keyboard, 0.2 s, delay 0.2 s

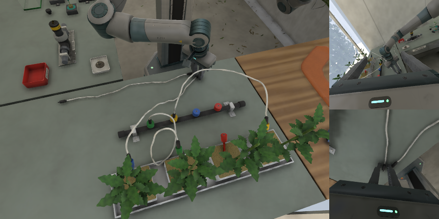R 155 660 566, 15 98 15, -73 0 69, 24. L 337 321 636, -90 19 -38, -32 31 90, 128. Camera 676, 1 87 50, 100 -1 0

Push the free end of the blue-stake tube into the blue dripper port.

R> w1 x24
